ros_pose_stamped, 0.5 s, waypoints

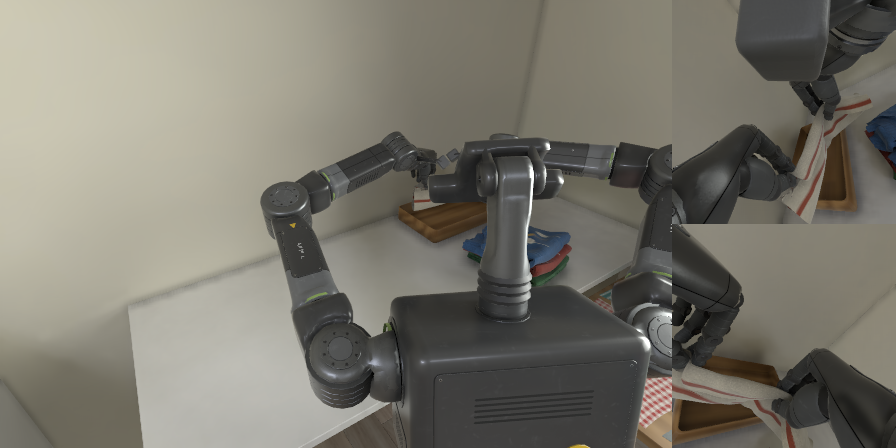R 685 -183 216, 38 -6 -92, 91 -15 38, 0, tips 16 36 125, 22 51 126, 3 50 125, -13 47 121, -28 49 109. L 682 -57 217, 30 -22 -93, -74 56 -38, 0, tips 16 -38 125, 23 -50 126, 8 -50 126, -12 -47 122, -27 -48 109. Base. Camera -280 227 675, 86 -2 -51, -5 -100 -5
right_pose: {position: {x: 0.6853, y: -0.1833, z: 0.2158}, orientation: {x: 0.747, y: 0.636, z: 0.126, w: 0.147}}
right_gripper: {position: 0.0000}
right_thumb: {thumb_x: 0.0157, thumb_y: 0.0362, thumb_z: 0.1247}
right_index: {index_x: 0.0220, index_y: 0.0506, index_z: 0.1258}
right_middle: {middle_x: 0.0032, middle_y: 0.0498, middle_z: 0.1254}
right_ring: {ring_x: -0.0126, ring_y: 0.0467, ring_z: 0.1215}
right_little: {little_x: -0.0279, little_y: 0.0493, little_z: 0.1091}
left_pose: {position: {x: 0.6823, y: -0.0572, z: 0.2168}, orientation: {x: -0.437, y: 0.879, z: -0.170, w: 0.088}}
left_gripper: {position: 0.0000}
left_thumb: {thumb_x: 0.0157, thumb_y: -0.0376, thumb_z: 0.1253}
left_index: {index_x: 0.0226, index_y: -0.0499, index_z: 0.1256}
left_middle: {middle_x: 0.0077, middle_y: -0.0500, middle_z: 0.1264}
left_ring: {ring_x: -0.0122, ring_y: -0.0471, ring_z: 0.1216}
left_little: {little_x: -0.0272, little_y: -0.0484, little_z: 0.1090}
base: {forward: 0.0000, left: 0.0000, turn_left: 0.000}

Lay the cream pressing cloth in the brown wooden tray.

right_pose: {position: {x: 0.8703, y: -0.2322, z: 0.1779}, orientation: {x: 0.601, y: 0.742, z: 0.233, w: 0.185}}
right_thumb: {thumb_x: 0.0202, thumb_y: 0.0741, thumb_z: 0.1053}
right_index: {index_x: 0.0182, index_y: 0.0286, index_z: 0.1147}
right_middle: {middle_x: 0.0049, middle_y: 0.0395, middle_z: 0.1197}
right_ring: {ring_x: -0.0126, ring_y: 0.0466, ring_z: 0.1214}
right_little: {little_x: -0.0277, little_y: 0.0501, little_z: 0.1091}
left_pose: {position: {x: 0.8193, y: -0.1160, z: 0.1792}, orientation: {x: -0.575, y: 0.762, z: -0.238, w: 0.182}}
left_thumb: {thumb_x: 0.0202, thumb_y: -0.0770, thumb_z: 0.1046}
left_index: {index_x: 0.0178, index_y: -0.0276, index_z: 0.1144}
left_middle: {middle_x: 0.0049, middle_y: -0.0377, middle_z: 0.1195}
left_ring: {ring_x: -0.0121, ring_y: -0.0476, ring_z: 0.1220}
left_little: {little_x: -0.0271, little_y: -0.0493, little_z: 0.1090}
base: {forward: 0.0000, left: -0.0001, turn_left: 0.000}
